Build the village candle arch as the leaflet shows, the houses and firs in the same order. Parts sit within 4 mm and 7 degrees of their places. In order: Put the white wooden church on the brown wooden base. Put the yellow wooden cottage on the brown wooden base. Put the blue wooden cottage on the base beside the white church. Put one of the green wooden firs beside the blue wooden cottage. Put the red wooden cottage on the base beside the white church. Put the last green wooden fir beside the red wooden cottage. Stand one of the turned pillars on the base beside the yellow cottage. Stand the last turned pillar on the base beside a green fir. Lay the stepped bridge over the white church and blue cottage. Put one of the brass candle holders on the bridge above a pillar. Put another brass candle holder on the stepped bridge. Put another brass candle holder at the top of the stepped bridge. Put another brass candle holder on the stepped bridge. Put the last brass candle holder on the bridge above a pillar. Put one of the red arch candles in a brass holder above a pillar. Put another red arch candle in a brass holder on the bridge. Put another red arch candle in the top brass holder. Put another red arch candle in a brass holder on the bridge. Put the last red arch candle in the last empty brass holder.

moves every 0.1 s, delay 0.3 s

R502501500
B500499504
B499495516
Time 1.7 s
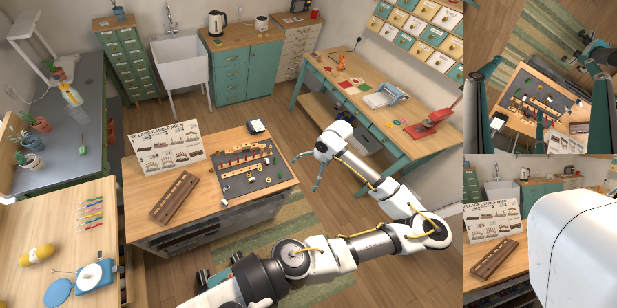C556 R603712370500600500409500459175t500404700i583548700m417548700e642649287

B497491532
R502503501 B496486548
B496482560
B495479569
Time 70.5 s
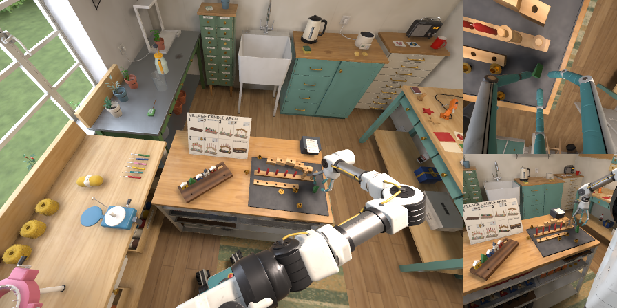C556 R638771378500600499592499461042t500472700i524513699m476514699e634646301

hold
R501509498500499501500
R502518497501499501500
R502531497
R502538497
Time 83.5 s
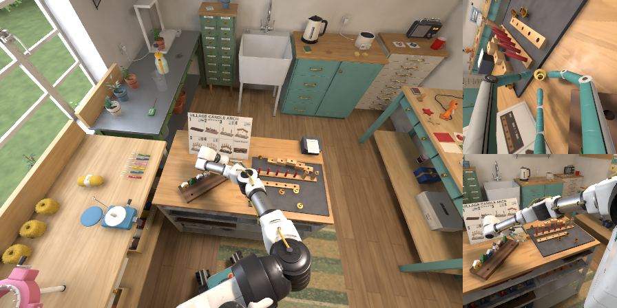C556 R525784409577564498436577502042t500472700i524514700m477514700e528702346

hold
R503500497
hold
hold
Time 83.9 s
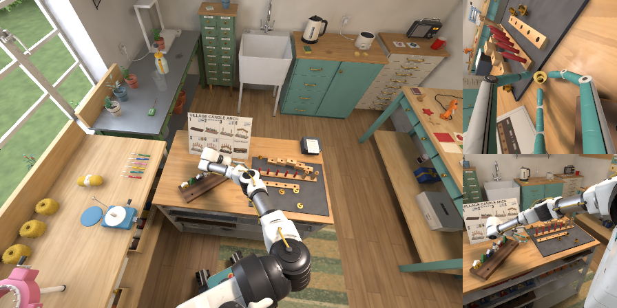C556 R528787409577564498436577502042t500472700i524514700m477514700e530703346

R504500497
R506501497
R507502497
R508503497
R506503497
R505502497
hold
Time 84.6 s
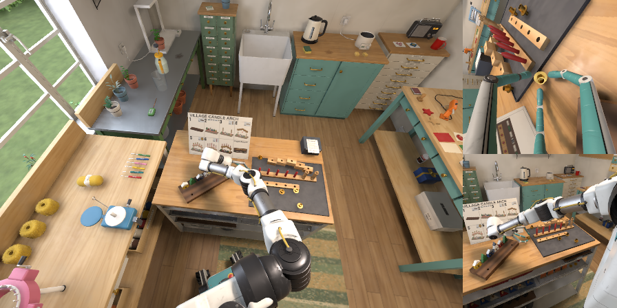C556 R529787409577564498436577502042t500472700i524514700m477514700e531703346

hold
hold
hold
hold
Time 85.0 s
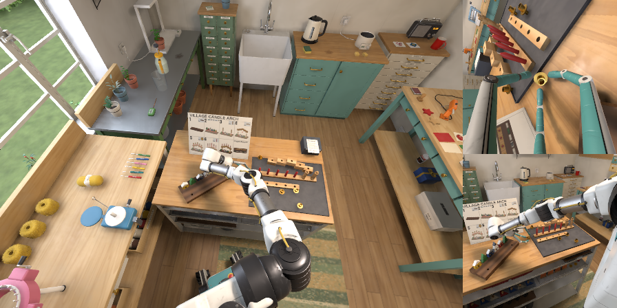C556 R530788409577564498436577502042t500472700i524514700m477514700e531704346

R504500496
hold
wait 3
Rt500511500i490494500m511494500
hold
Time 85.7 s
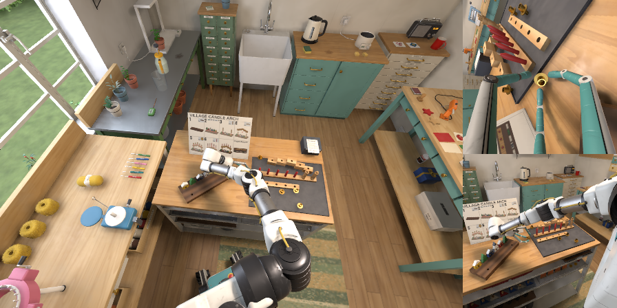C556 R530788409577564498436577502042t500472700i524514700m477514700e532704346

Rt500511500i489494500m511493500
Rt500508500i493496500m506496500
Ri492496499m506496499
Ri489495498m509496498
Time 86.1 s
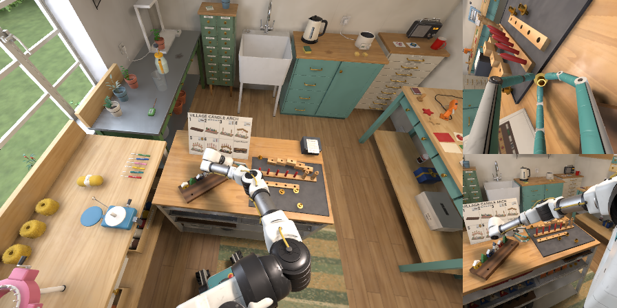C556 R530788409577564498436577502022t500482700i515509700m486509700e532704346

Rt500503499i486493496m512495496
Rt500505498i484493495m515495495
Rt500507497i482493493m518495493
Rt500508497i481494493m520496493
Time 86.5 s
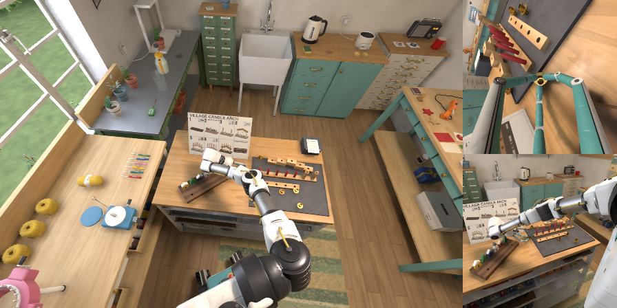C556 R530788409577564498436577502015t500487700i513506701m487506701e532704346

hold
hold
R502494498500501502500
R503487497501501504500e507489508
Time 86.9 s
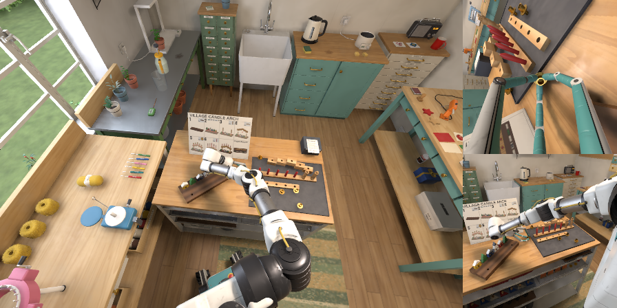C556 R530788409577564498436577502013t500488699i512506701m488506700e532704346

R507478494502502509500
R512473489504503514500
R518472480504505518500
R523474474505507521500
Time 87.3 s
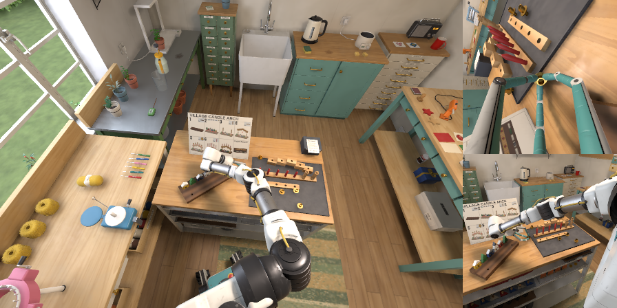C557 R530786409575566498434575503013t500488699i513506701m488507700e535703347

R526478469505508522500
R528483466504508523500
R529487464504508523500
R529491463503508523500
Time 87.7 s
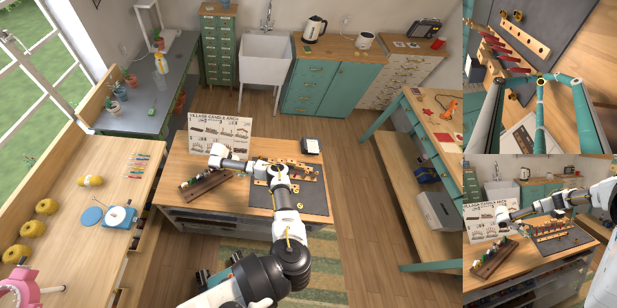C557 R534779403561579498422561510013t500488699i513506701m488507700e559696351

R529494463503509522500e570481472
R530496463502509522500e567479468
R530498464502509522500
R530501464501509523500
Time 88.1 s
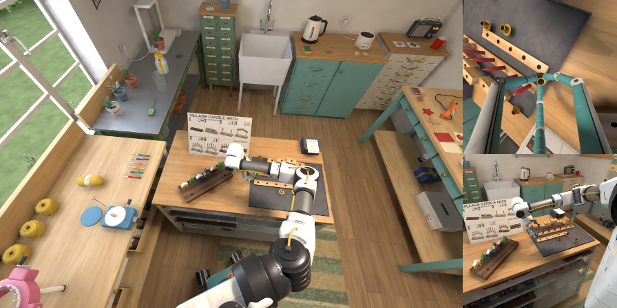C556 R541776392540592498410539519013t500488699i513506701m488507700e586692344

R529506465501509523500
R527511467500509522500
R522515475500507519500
R514517484500505514500
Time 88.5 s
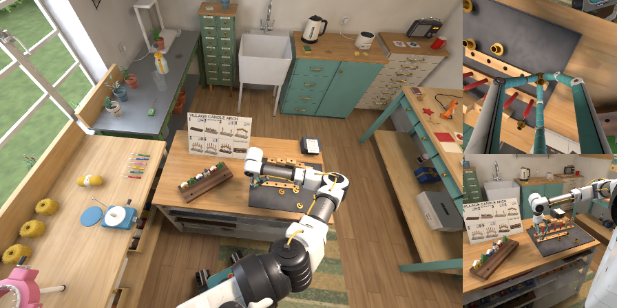C556 R548775381516599498406516529013t500488699i513506701m488507700e609684332

R508514492500503509500
hold
hold
hold
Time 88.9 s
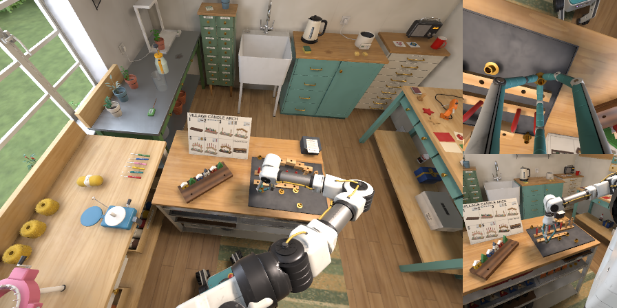C556 R552780374497600498407498536013t500488699i513506701m488507700e622676320

hold
R501502500
R501505499500500501500
R501507499501500502500
R502508499
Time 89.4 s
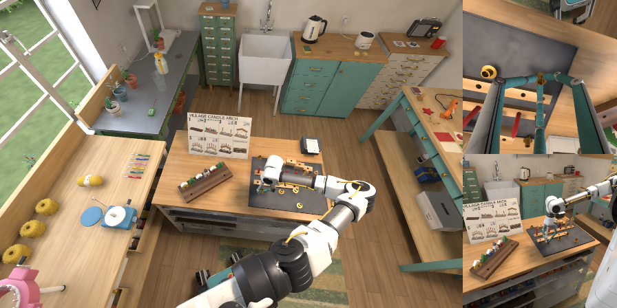C556 R553781373494600497407496537013t500488699i513506701m488507700e624675319

R502508499501500502500
R502507499
R502507499
R502506499
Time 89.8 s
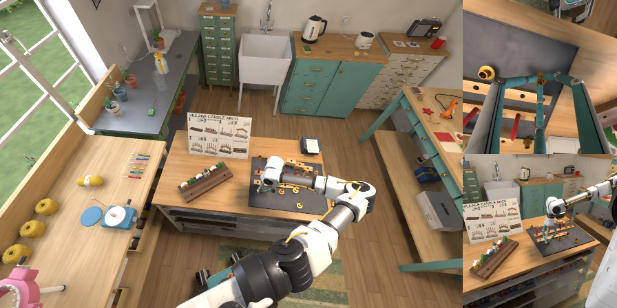C556 R552783374493600498407494537013t500488699i513506701m488507700e624675319

hold
hold
Rt500489500i511506500m490506500
Rt500491499i510506500
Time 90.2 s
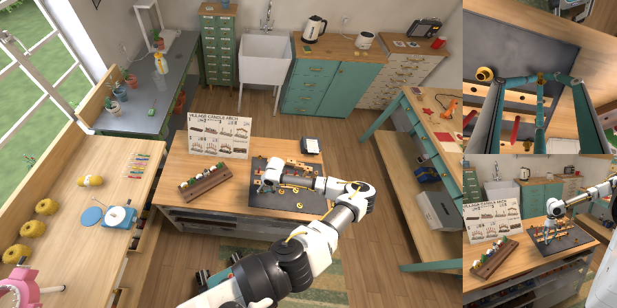C556 R553785373492600498407493537013t500488699i513506701m488507700e624676318

Rt500492498i509505499m490505499
Rt500491500i508505499m491505499
R501501500t500493501i503502499m497502499
Rt500496502i501501500m499501500
Ri498500500
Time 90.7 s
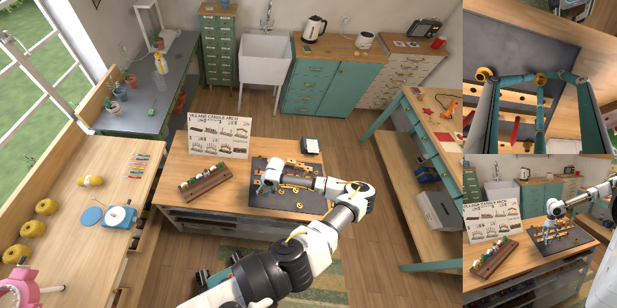C556 R553785373492600498407493537033t500480698i522511701m479512700e624676318

hold
R501501499m501499500
hold
hold
R501494499t500502499i497498499m502499499
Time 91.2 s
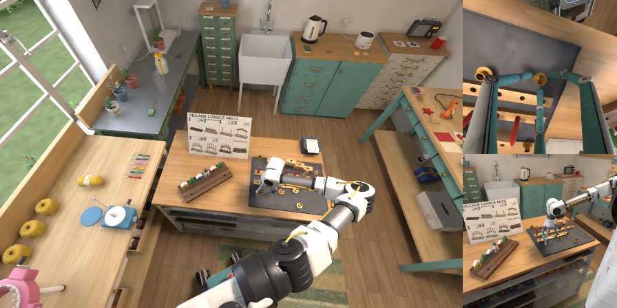C556 R553785374492600498407493537041t500474700i523514700m477513699e624676318

R502486499t500507498i491495497m507496498
R503473500t500502500i497498500m502499500
R507462501500501499500t500498501i502501501m499501501
R517453505500502499500
R529449509500503498500m498501501
R542452514500503498500
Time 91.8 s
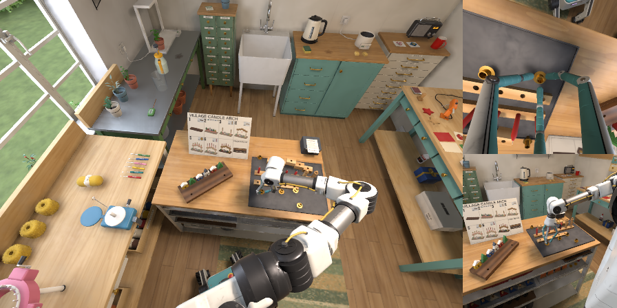C556 R553781373492600498407493537029t500478698i517510698m482511698e625674318

R552459518500504498500
R560469521500504498500
R565477523
R568484524500503498500
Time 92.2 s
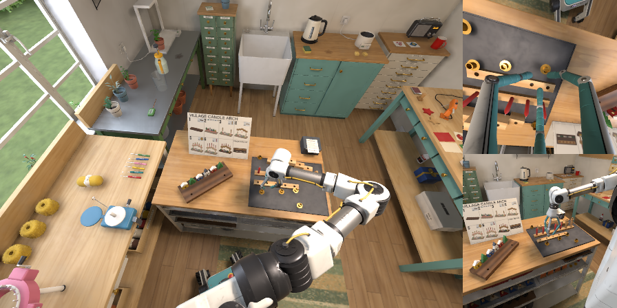C556 R560766376493600499408494539038t500475700i521512699m478513700e629666314

R569489524501503498500
R569493524501504498500
R569496524501504498500
R569499524501503497500
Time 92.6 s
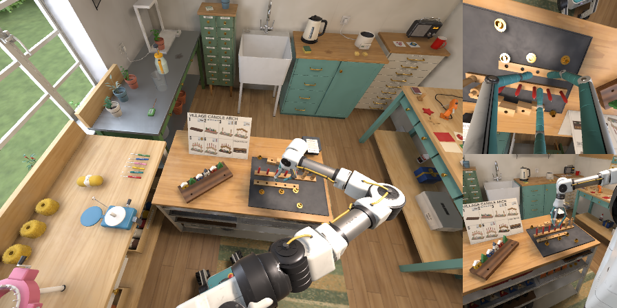C556 R579757383495600499410496542038t500475700i521512699m478513700e632659308

R568502523500503497500
R562506521500503497500
R554510518
R539515512501502498500
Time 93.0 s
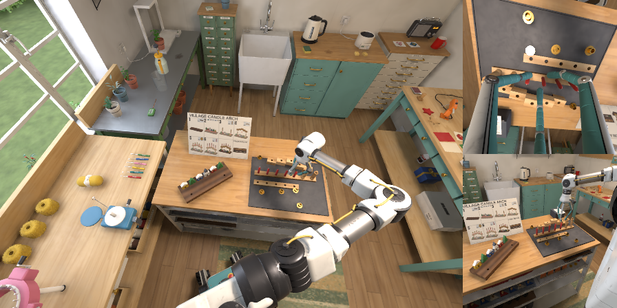C556 R597755390497600500411497546038t500475700i521512699m478513700e633657306

R525517508
R514513503501501499500
hold
hold
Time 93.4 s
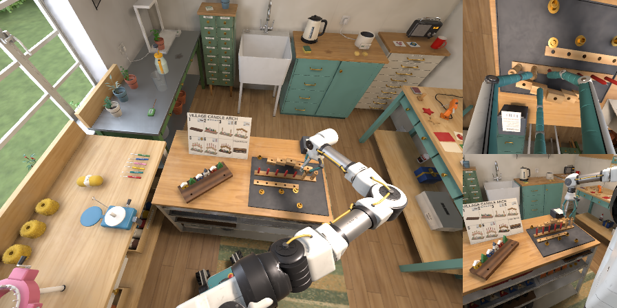C556 R618757398499600500413499548038t500475700i521512699m478513700e632659308

hold
hold
hold
hold
